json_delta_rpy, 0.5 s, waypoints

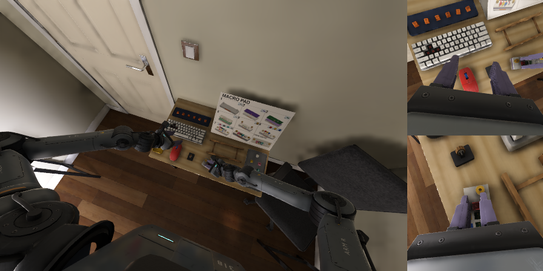R 357 40 45, 15 60 -79, 97 -24 0, 21. L 405 250 201, 51 -29 -81, -50 -87 0, 60. Base. Camera 213 19 902, 34 12 -93, 34 -94 0

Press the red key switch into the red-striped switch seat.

{"right": {"position": {"x": 0.0, "y": 0.0, "z": 2.1}, "grip": 0.00}, "left": {"position": {"x": -0.1, "y": -0.1, "z": -0.3}}}
